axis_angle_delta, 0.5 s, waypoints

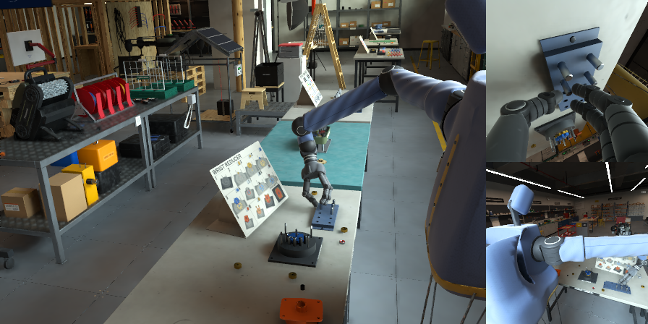R 558 -621 54, -30 58 -76, -91 7 41, 13, tips 0 -18 177, 15 17 178, -15 17 178. Base. Camera 282 1134 871, 31 -89 -33, -95 -31 -5

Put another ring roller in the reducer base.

position: 0.0 0.0 -0.3; rotation: -0.98 -0.16 -0.09 0.7; gripper: 0.3; thumb: 0.0 0.6 0.0; index: 0.0 -0.5 0.0; middle: 0.0 -0.4 0.0
base: 0.0 0.0 0.0
